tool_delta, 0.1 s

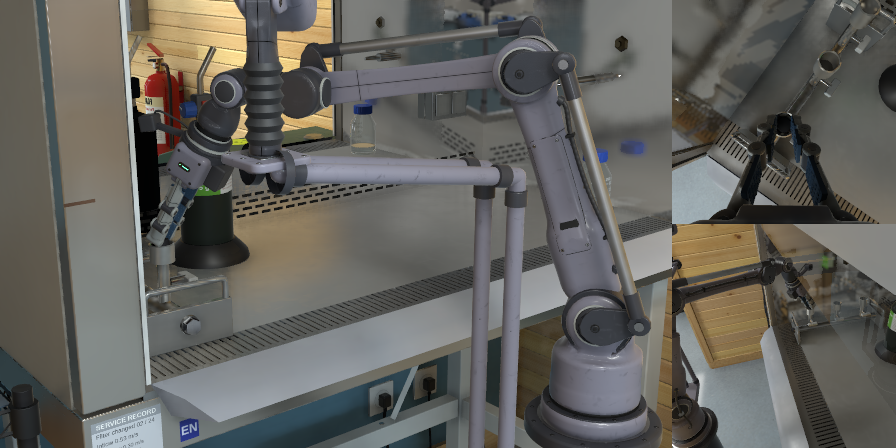R -249 392 1339, -47 86 18, 34 -2 94, 19. Camera 548, 0 28 96, 100 1 0

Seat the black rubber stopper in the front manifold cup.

R500500500500500500515
